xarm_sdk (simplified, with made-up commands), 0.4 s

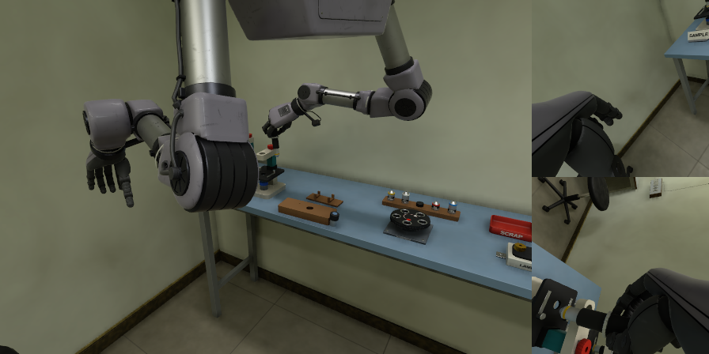R 423 -321 260, 66 -30 -68, 40 92 -2, 22, tips 15 29 124, 22 65 125, 5 66 125, -12 43 56, -28 40 51. L 330 301 256, 0 -1 -100, -99 14 -1, 96, tips 15 12 123, 26 -105 124, 5 -106 125, -16 -106 122, -40 -102 103. Base. Camera -405 537 561, 67 -64 -37, -71 -71 -4
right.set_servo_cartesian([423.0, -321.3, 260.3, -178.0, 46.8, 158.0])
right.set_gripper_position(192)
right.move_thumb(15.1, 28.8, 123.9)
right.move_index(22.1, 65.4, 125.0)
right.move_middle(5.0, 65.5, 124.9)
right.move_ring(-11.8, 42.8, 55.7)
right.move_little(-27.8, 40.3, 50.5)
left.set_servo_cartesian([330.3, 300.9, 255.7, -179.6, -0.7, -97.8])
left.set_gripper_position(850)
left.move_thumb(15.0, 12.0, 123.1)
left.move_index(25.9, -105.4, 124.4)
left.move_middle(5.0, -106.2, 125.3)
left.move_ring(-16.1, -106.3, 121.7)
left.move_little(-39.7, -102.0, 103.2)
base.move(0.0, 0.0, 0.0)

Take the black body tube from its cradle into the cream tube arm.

right.set_servo_cartesian([457.6, -308.7, 281.5, -178.0, 57.2, 179.5])
right.set_gripper_position(61)
right.move_thumb(20.1, 65.8, 106.9)
right.move_index(20.1, 45.5, 117.9)
right.move_middle(5.0, 45.6, 115.1)
right.move_ring(-11.6, 42.4, 56.0)
right.move_little(-27.4, 39.6, 51.0)
left.set_servo_cartesian([330.5, 300.6, 255.7, -179.6, -0.7, -97.8])
base.move(0.2, 0.0, 0.0)
